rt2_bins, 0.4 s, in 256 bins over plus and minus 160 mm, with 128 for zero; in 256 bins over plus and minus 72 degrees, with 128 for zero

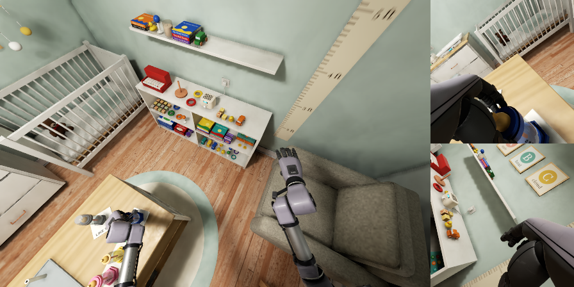R 408 -369 1163, 42 -38 -82, 89 2 45, 96, tips 15 -12 123, 26 105 124, 5 106 125, -16 106 122, -40 102 103. L 341 456 922, 0 0 -100, -58 -81 0, 50, tips 15 -14 124, 23 -80 126, 5 -79 126, -11 -41 62, -27 -38 57. Base. Camera 224 -12 1800, 48 -9 -87, -19 -98 0

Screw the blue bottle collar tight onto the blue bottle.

0 128 128 128 128 128 128 0 128 128 128 128 128 128 128 128 128 128 128 128 128 128 128 128 128 128 128 128 55 132 128 128 128 128 128 128 128 128 128 128 128 128 128 128 128 128 128 128
